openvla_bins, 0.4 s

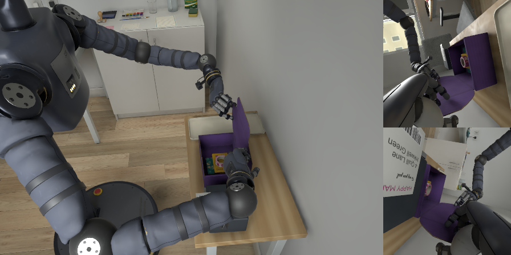R 171 111 771, 70 -3 72, -62 -52 58, 20, tips 15 22 124, 15 71 125, 6 44 75, -10 40 66, -21 39 59. L 152 -53 948, 77 64 1, 49 -61 62, 20, tips 15 -22 124, 16 -71 125, 6 -43 74, -10 -40 66, -22 -39 60. Base. Camera 755, -4 -73 -68

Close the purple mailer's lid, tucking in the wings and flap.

124 126 132 128 163 160 54 128 128 128 128 128 128 128 128 128 128 128 128 128 128 128 124 132 125 128 93 94 53 128 128 128 128 128 128 128 128 128 128 128 128 128 128 128 128 128 128
